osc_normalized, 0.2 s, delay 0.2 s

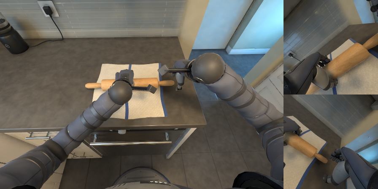R 474 -164 1028, 9 -1 -100, 100 -3 9, 57, tips 15 11 124, 21 83 125, 4 83 125, -12 84 122, -27 85 109. L 530 29 951, 31 -1 -95, -95 2 -31, 47, tips 15 -16 124, 20 -78 125, 4 -78 125, -13 -79 121, -27 -80 109. Base. Camera 123 -4 1437, 58 -3 -81, -5 -100 0

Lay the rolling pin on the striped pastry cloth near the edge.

[0.000, 0.000, 0.000, 0.000, 0.000, 0.000, -0.19, 0.000, 0.000, 0.000, 0.000, 0.000, 0.000, 0.000, 0.000, 0.000, 0.000, 0.000, 0.000, 0.000, 0.000, 0.000, -0.002, 0.001, -0.001, 0.000, 0.000, 0.000, 0.34, 0.000, 0.000, 0.000, 0.000, 0.000, 0.000, 0.000, 0.000, 0.000, 0.000, 0.000, 0.000, 0.000, 0.000, 0.000, 0.000, 0.000, 0.000]
